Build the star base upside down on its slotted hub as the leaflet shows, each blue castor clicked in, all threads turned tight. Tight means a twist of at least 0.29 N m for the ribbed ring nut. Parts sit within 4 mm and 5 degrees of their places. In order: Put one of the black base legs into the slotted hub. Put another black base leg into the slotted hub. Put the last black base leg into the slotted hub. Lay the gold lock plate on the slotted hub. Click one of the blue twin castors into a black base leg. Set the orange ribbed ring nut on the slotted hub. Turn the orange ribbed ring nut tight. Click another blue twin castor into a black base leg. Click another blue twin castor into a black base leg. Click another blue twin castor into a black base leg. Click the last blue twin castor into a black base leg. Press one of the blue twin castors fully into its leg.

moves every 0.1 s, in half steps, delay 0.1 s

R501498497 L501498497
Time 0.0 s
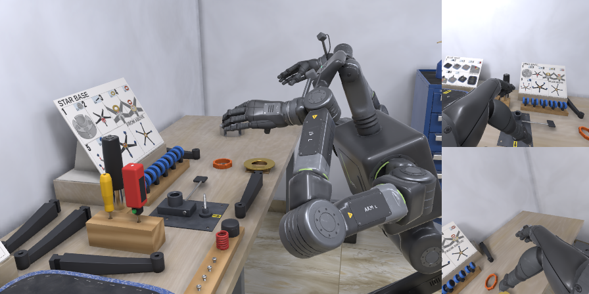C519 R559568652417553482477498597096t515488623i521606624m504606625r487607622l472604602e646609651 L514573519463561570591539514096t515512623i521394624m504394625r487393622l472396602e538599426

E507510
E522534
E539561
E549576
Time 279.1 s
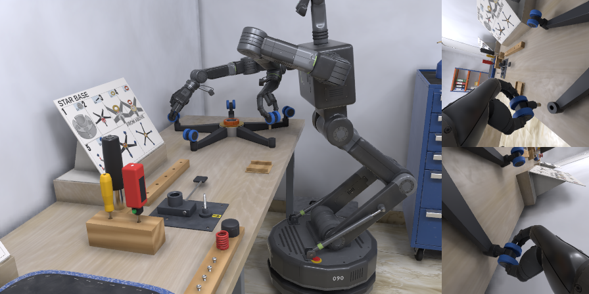C519 R437623761446582518470502405041t514518624i524574625m506574626r490543556l478542550e535574812 L547607679527587458580504560041t516482624i524427625m507426625r490457556l478459551e528531650

R502498500
R502496500
R502496502500502500500
R502496504
R502498504500502502500
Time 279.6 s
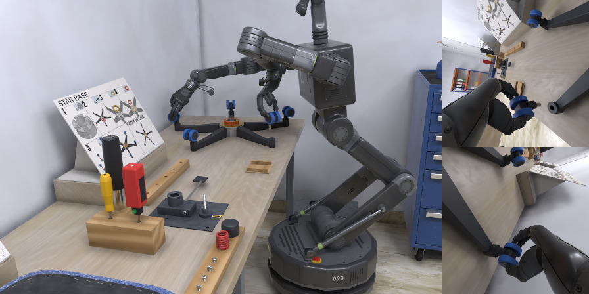C519 R437623761447583519469502405041t514518624i524574625m506574626r490543556l478542550e535574812 L547607679527587458580504560041t516482624i524427625m507426625r490457556l478459551e528531650

R502500504500502502500
Rt503539487
hold
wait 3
Rt501520496i499490498m500490497 L506512499e490524499
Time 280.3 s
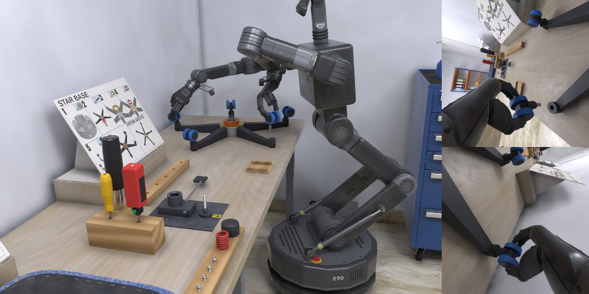C519 R437623762447582519468501405041t514518624i524574625m506574626r490543556l478542550e536574813 L547607679527587458580504560041t516482624i524427625m507426625r490457556l478459551e528531650

Rt501500500i500499500m500499500 L510526501500502500500e482552502
Rt500499500i500501500m500501500 L510532503500504500500e483558508
R502496500t500499500i500502500m500502500 L508528503e487546506
R502476500t500499500i500502500m500502500 L508520501500502502500
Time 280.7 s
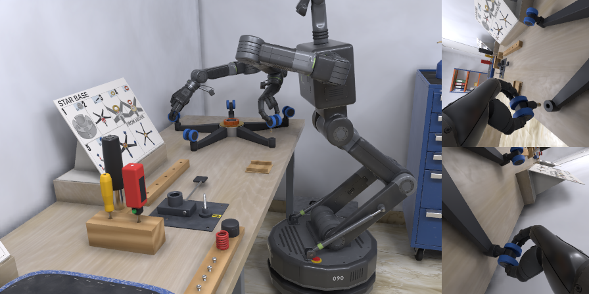C519 R437623762447582519468501405044t514516625i524575625m506575626r490543556l478542550e536574813 L549612679527587458581504559041t516482624i524427625m507426625r490457556l478459551e525540651

R502454498t500498500i500502500m500502500 L508516501
R502440496t500492500i500508500m500507500r500499504l500499503
R504446496t500494500r500499503 L504500498502500500500t502461487
R502456498i500504500m500505499r500498507l501498506 L502498498
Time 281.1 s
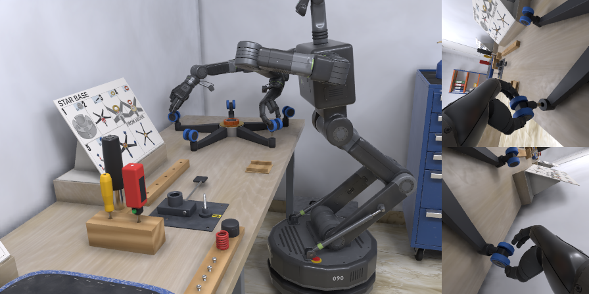C519 R437616762446582519468501405050t514513625i524579625m506579626r490542556l478542551e536571813 L550615680526587458581504558041t516482624i524427625m507426625r490457556l478459551e524544653

R502468498t501500500r500499504l501499503
R502482498
Rr500500502l501499503
Rr500500502
